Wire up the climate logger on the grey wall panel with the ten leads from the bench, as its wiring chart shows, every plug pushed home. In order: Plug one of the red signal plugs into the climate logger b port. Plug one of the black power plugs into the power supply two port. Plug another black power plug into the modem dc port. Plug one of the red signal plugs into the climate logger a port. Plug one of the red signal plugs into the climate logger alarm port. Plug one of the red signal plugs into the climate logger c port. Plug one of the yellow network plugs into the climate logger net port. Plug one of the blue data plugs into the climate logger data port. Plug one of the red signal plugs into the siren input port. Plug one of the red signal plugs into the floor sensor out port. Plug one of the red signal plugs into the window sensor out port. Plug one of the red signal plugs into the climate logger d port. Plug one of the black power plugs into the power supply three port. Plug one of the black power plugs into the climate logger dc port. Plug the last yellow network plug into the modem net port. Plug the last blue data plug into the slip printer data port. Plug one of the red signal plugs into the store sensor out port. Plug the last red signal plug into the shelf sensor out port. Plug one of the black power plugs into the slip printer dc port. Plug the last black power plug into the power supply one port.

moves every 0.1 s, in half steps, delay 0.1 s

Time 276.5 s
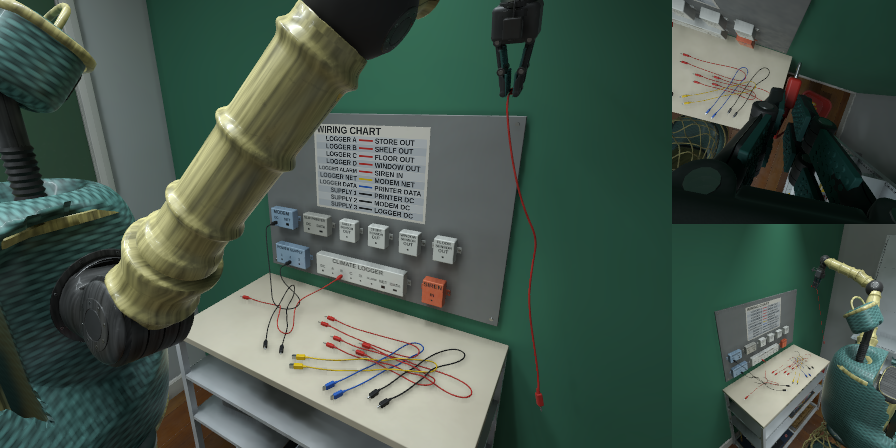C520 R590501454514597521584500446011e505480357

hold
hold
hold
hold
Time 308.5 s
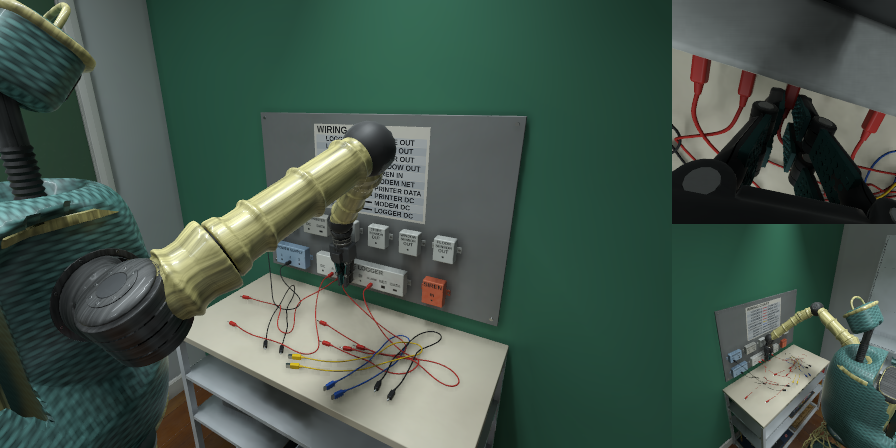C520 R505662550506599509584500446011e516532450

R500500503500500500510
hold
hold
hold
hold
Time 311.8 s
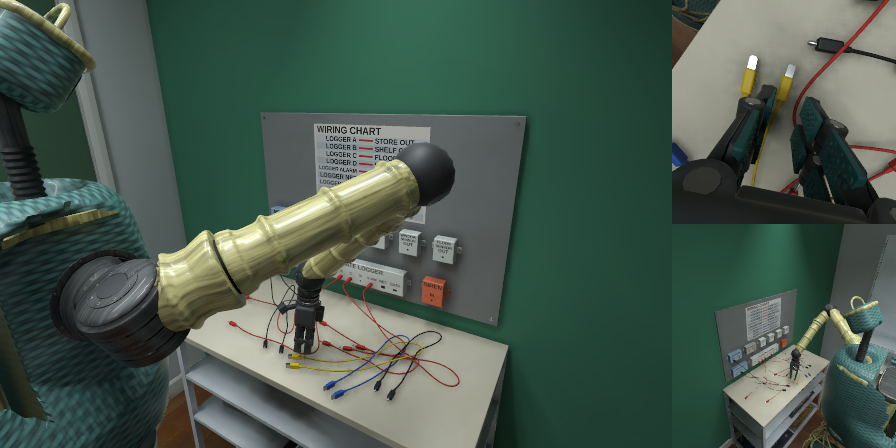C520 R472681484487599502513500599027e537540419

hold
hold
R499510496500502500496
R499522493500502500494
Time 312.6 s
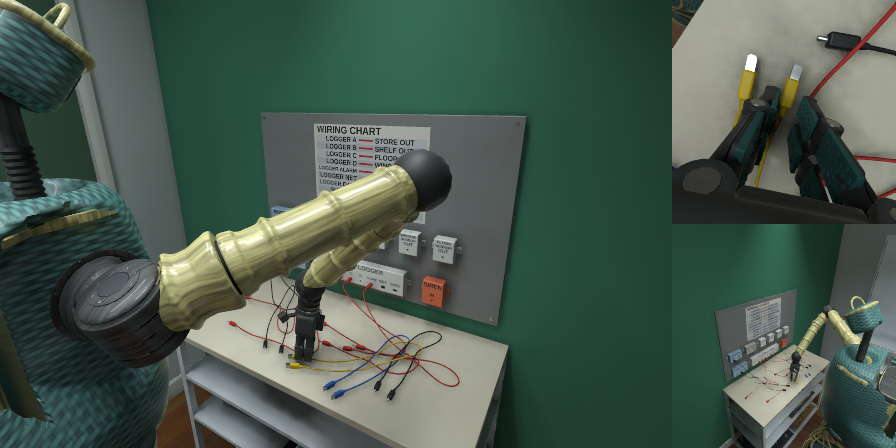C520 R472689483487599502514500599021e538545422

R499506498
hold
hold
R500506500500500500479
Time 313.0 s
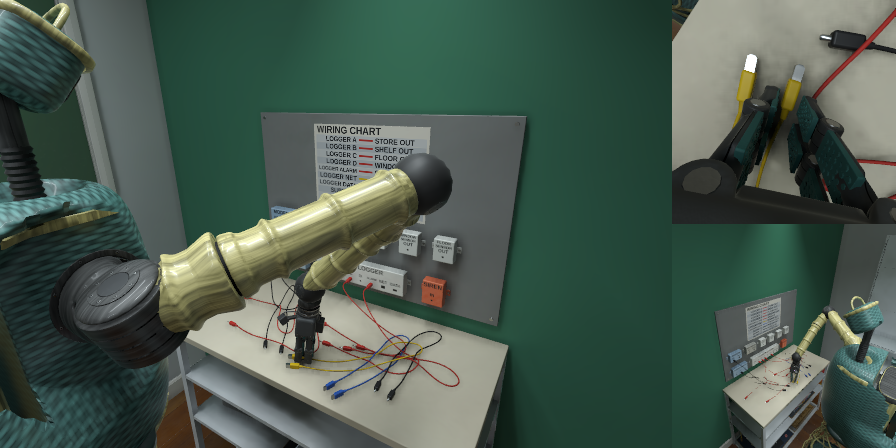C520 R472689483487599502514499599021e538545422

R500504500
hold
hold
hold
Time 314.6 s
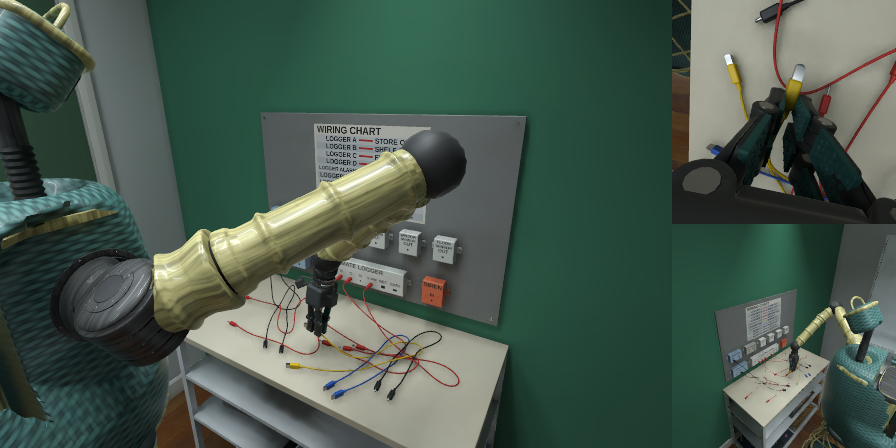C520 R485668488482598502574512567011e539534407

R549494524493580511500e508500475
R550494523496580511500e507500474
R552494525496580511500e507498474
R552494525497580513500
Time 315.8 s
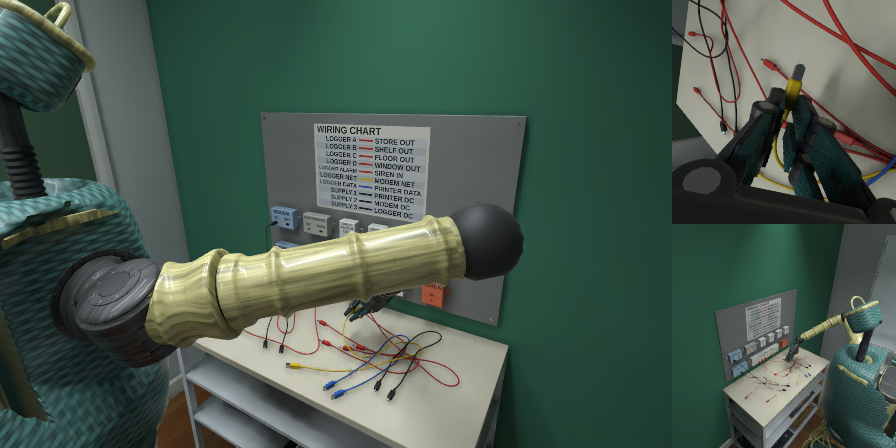C520 R511665502442567546559574467011e552562374

R516492510535504557500e509600467
R519492510537506557500e504588486
R523494515536506556500e502574514
R525494524535504551500e500566537
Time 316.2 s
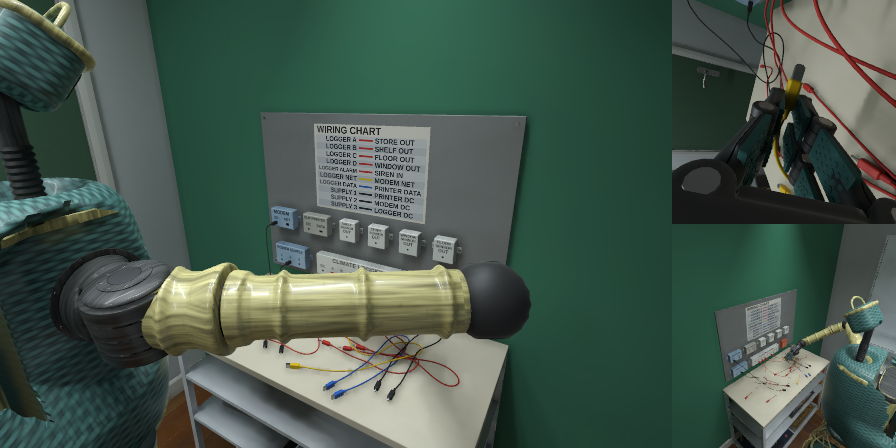C520 R516664504425526561521597486011e553580371

R529496538529504541500e498558557
R534506550519504526500
R536508559510502512500
R536510561
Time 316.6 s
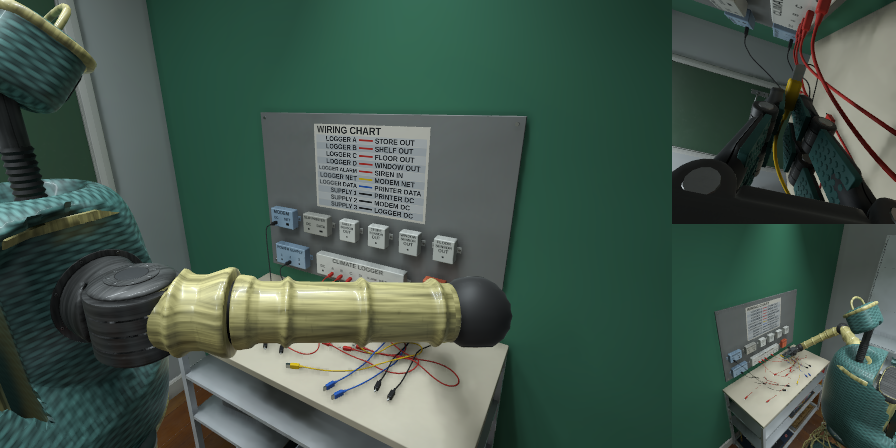C520 R524664514423500564500600500011e552590384

R528508555
R518506540
R509504524
hold
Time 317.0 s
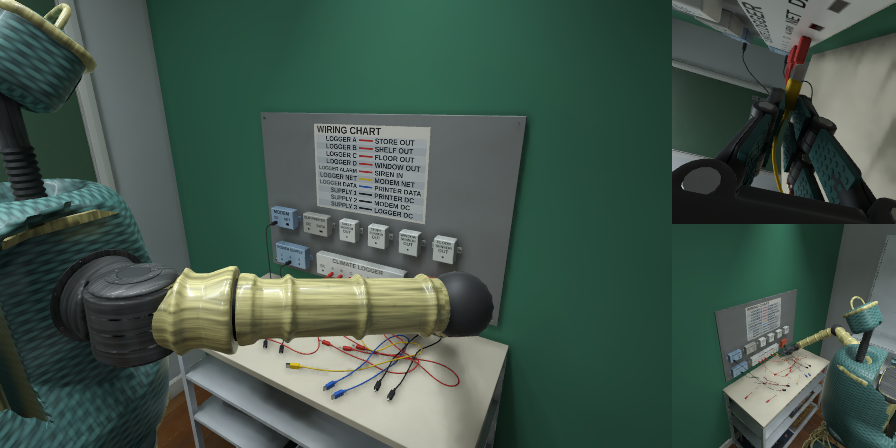C520 R529666523423500564500600500011e550593393

hold
R497498500
hold
hold
R509502508
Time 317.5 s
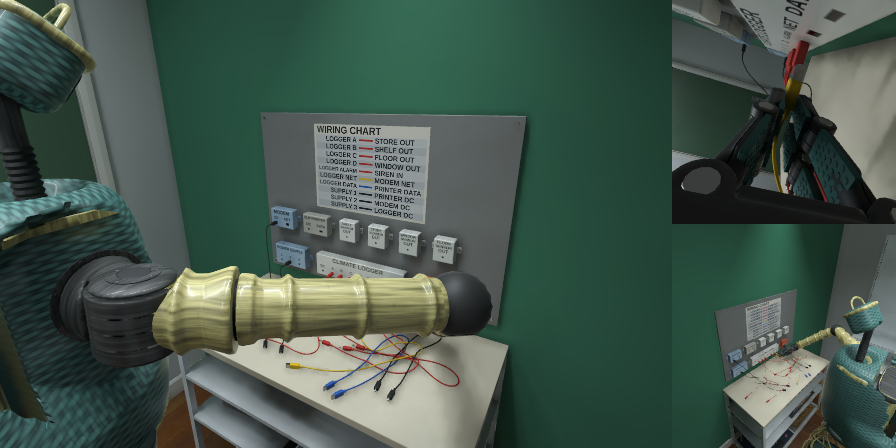C520 R529666523423500564500600500011e550593394

R518502516500502500500
R518502521
R516500523
R511500519
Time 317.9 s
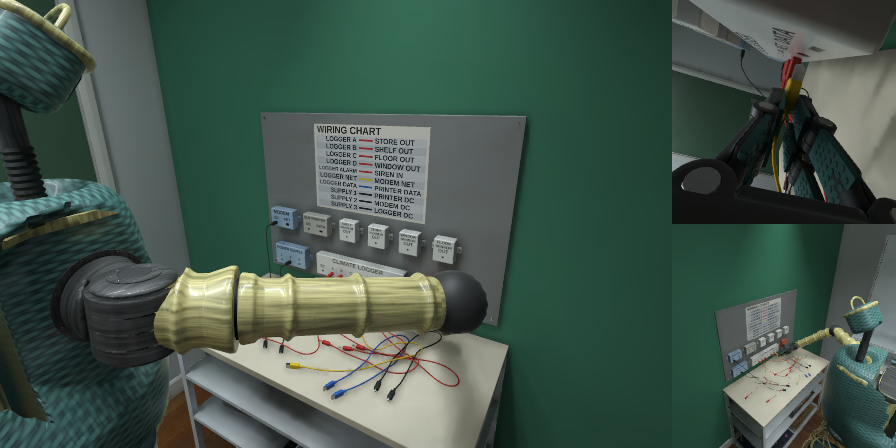C520 R533667527424500565500600501011e549594398

R508498516
hold
R507498512
hold
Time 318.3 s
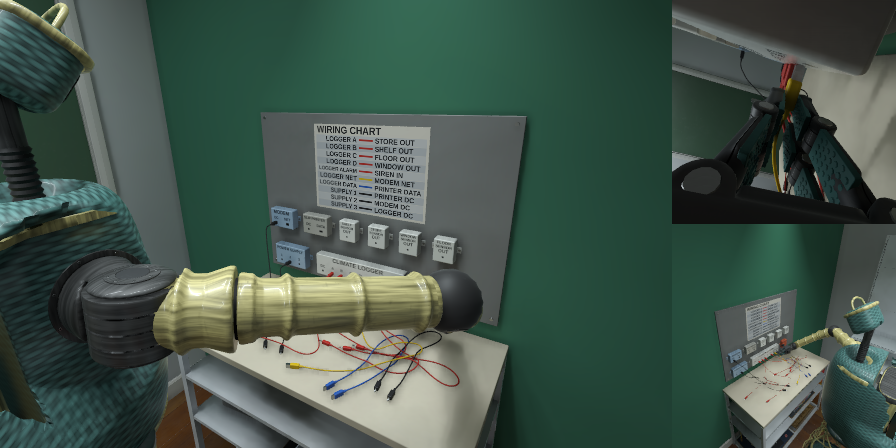C520 R534667528423500564500600501011e549595400

hold
R500498503
R495498494
R496498495
R500498500
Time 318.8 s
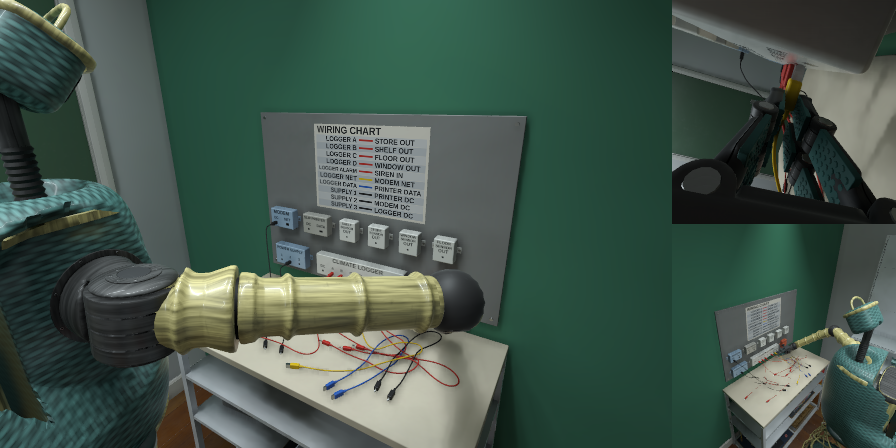C520 R534667527424500565500600500011e549594398

R503498510
R506500513
hold
hold
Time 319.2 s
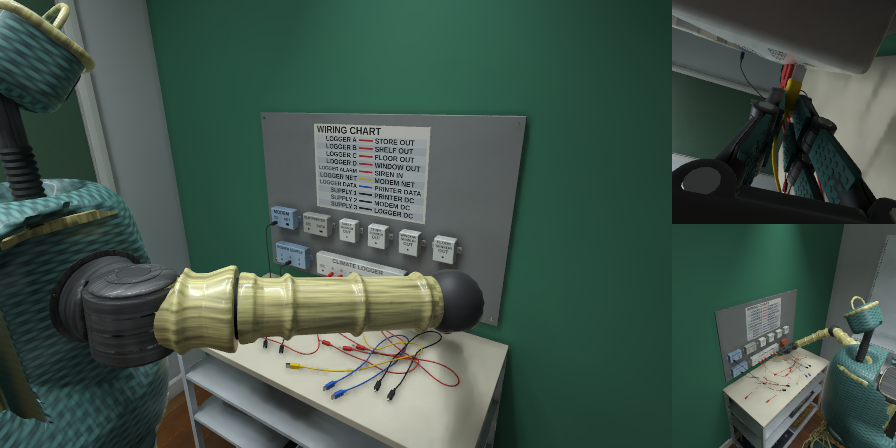C520 R534667528423500564500600501011e549595400

R500498500
R495498491
R496500493
R503498500
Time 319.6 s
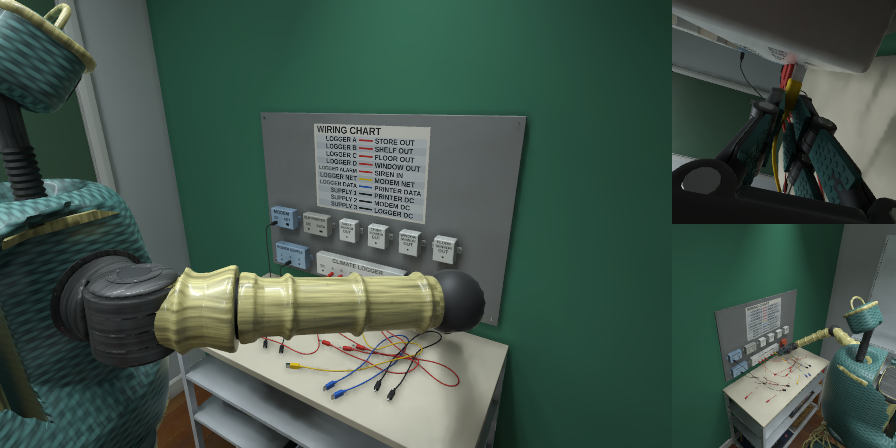C520 R534667527424500565500600500011e549594398

R508498509
R506500513
R505500512
hold
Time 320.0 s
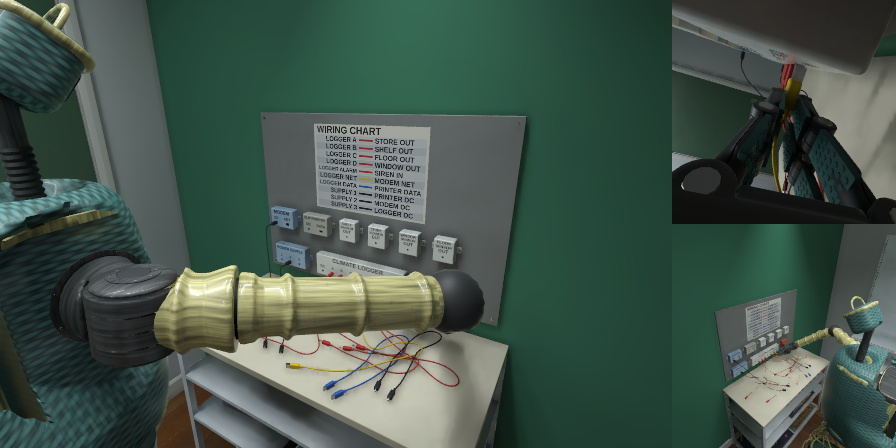C520 R534666527423500564500600501011e549595399

R506500510
hold
R505500509
R500500503
R493500495
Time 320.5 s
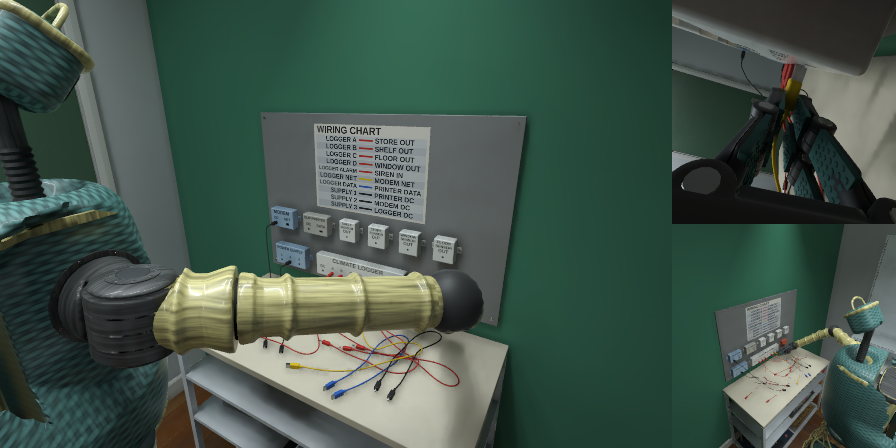C520 R534666527423500564500600501011e549594399

R489500493
R489498496
R494498505
R503500513
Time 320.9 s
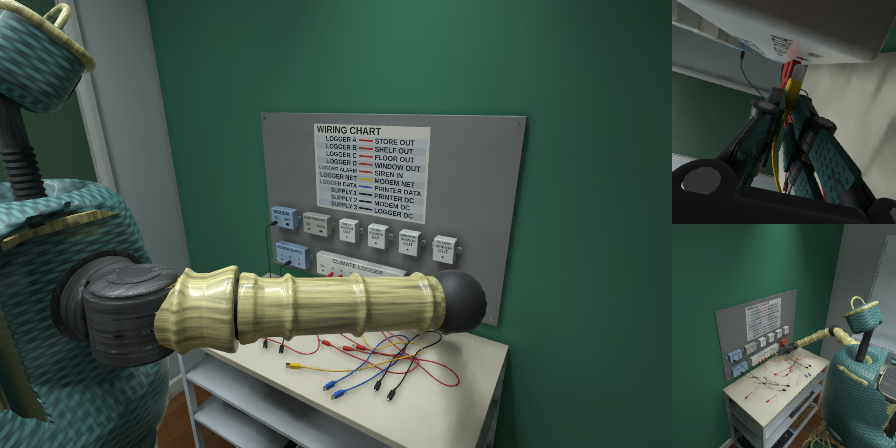C520 R533666527424500565500600501011e549594398

R507500515
R505500512
R504500507
hold
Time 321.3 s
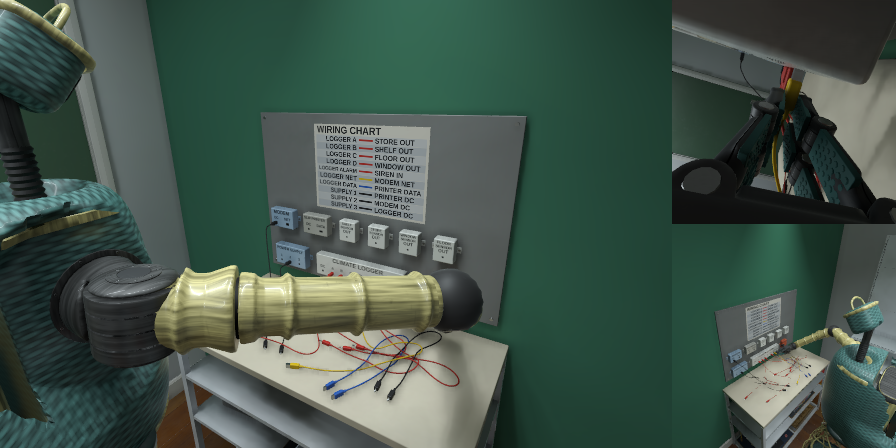C520 R534666529424500564500600501011e549595400

hold
hold
R505500512497504500500
R509500521497508500500
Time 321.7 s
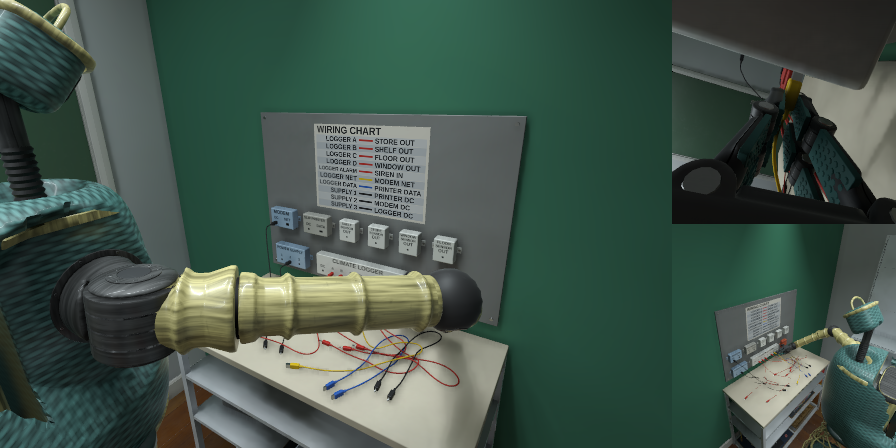C520 R534666530424500565500600501011e549595401

R511500522500508500500
R510500518500506500500
R506500508500502500500
R504500499499498498500
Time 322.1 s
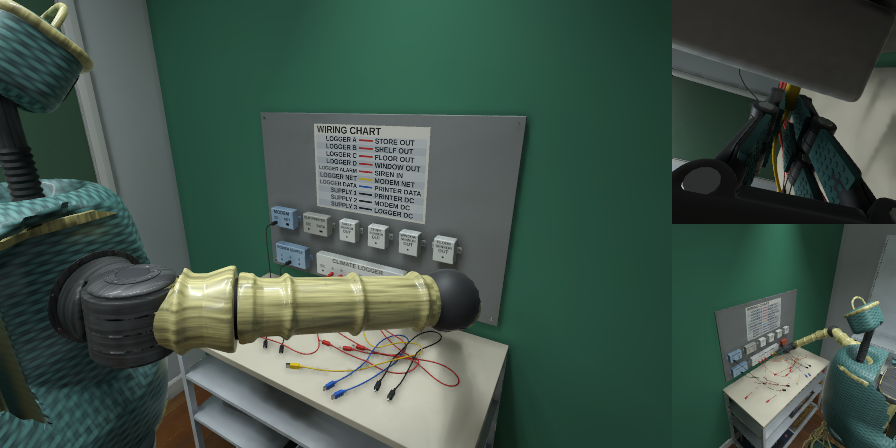C520 R535666531425500566500600501011e548595401

R502500499500498500500
hold
R500500500
hold
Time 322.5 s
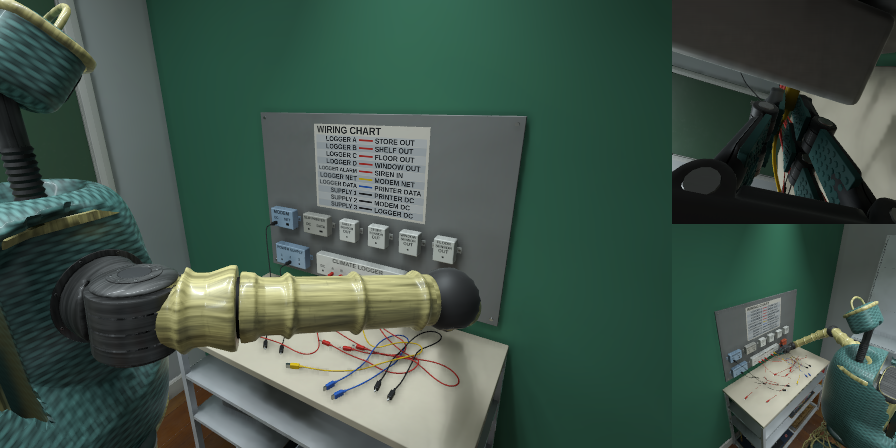C520 R535666531424500565500600501011e548595402

R500500500497500500510
hold
hold
hold
hold
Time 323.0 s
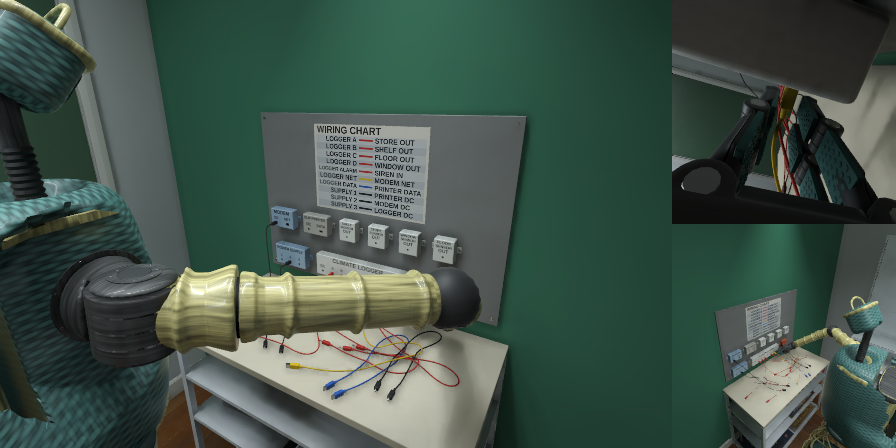C520 R535667531424500565500600500021e548595402

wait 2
R501498492
R503498482
R513500463
R523500447502500499505
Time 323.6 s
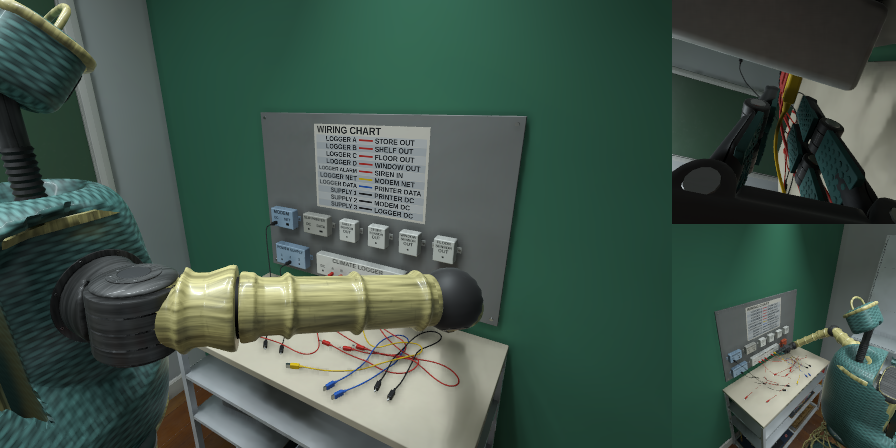C520 R537666526424500565500600500021e549594398

R529500432
R527498420
R508500410
R486500402
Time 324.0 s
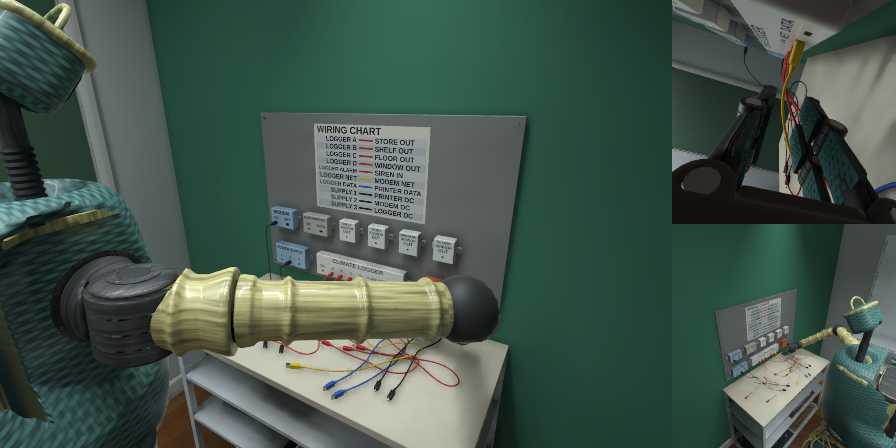C520 R542667509424500565501600500026e552591384

R466500403495498494500
R457500411490496485503e503468407
R460500437481492471500e500462422
R469502460475488458500
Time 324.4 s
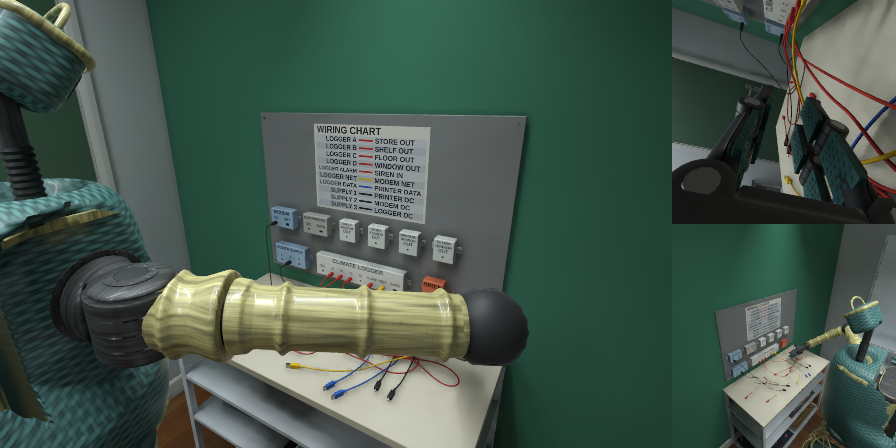C520 R534667491424514563512599493029e552585364

R476502478473488452500
R483500486473490452500
R485500489473490452500
R487500490473490452500
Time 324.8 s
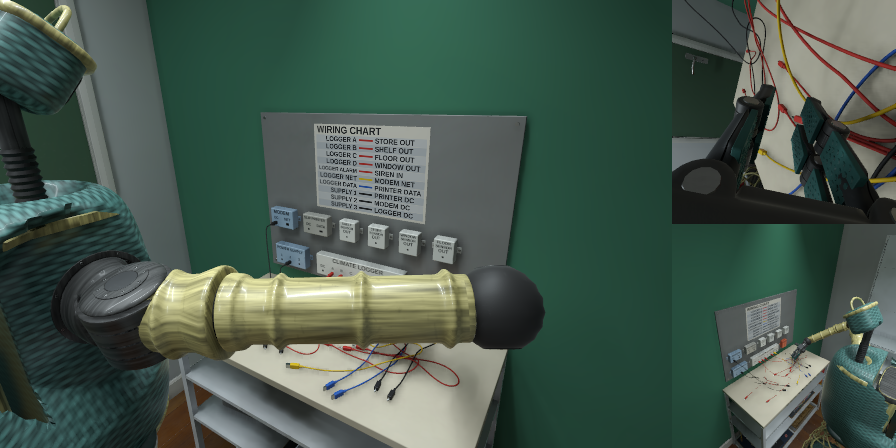C520 R530668486431550552545586477029e552569361

R486502493475488451500
R487500490476488450500
R485500489476488450500
R486500486476484447500e465368589
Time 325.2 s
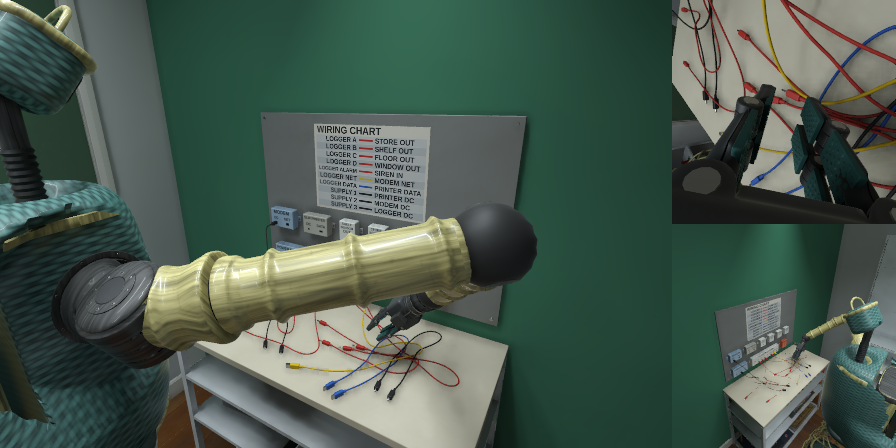C520 R527669484451579536574560469029e548546371

R484498484479476447500e459378594
R479496481487460456500e460406583
R474498478493444467500e469440563
R469498476496432477500e484474534
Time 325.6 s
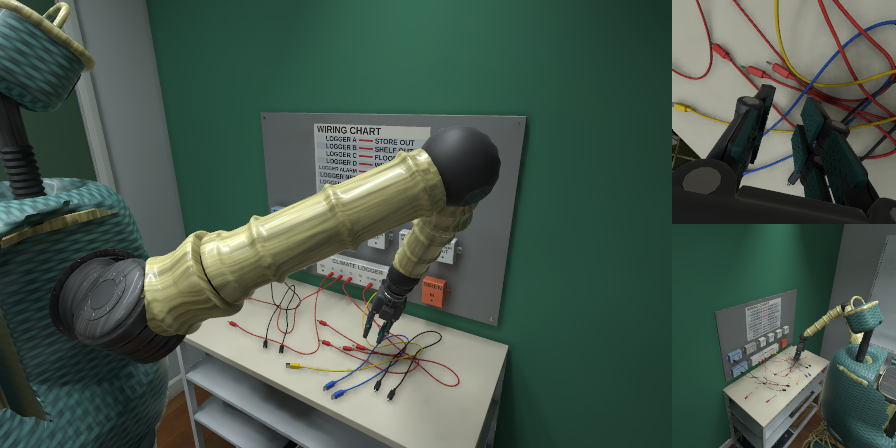C520 R523668479472594517595530489029e541527386

R468498474498424486500
R469498476499422490500
R469498476502420490500
R467498476504420492500e501504504
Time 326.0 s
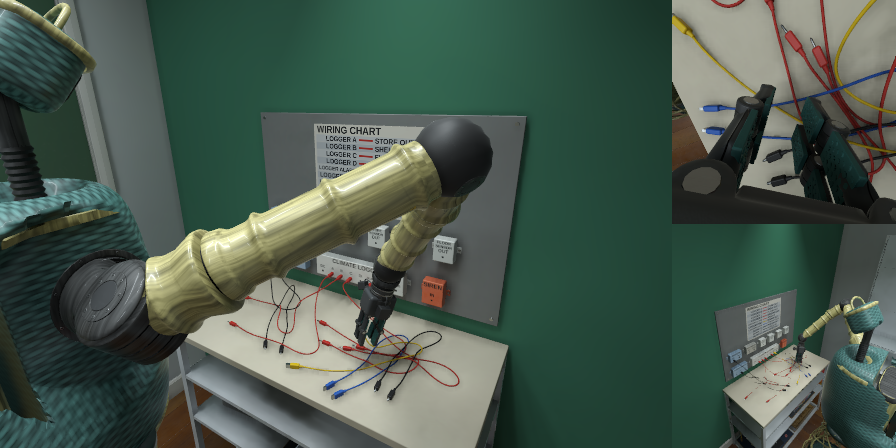C520 R516668474475597502587521544029e540527388

R467498476504422492500e503504500
R468498474506424492500
R470498476508422494500
R467498476507422496500
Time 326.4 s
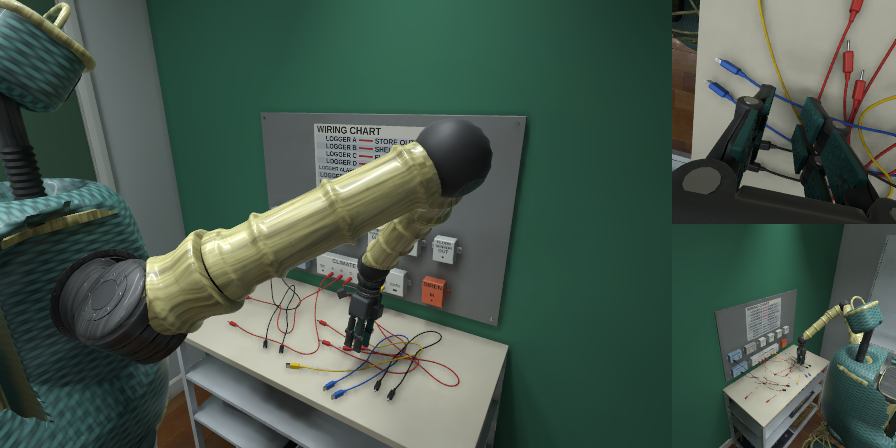C520 R509668468482598494548514587029e540527388

R467498476509422498500e504506489
R470498476509422498500e506508485
R470498476510422499500e504508486
R468498477510422502500e504506486
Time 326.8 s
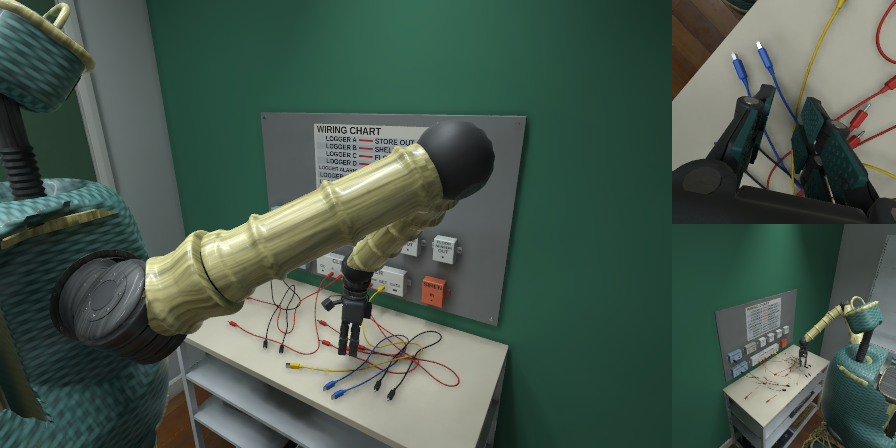C520 R503668463488599492491506599029e541528386

R468500477507426502500e505510488
R471510480507434502500
R474526485505446503500
R484546493503466503500
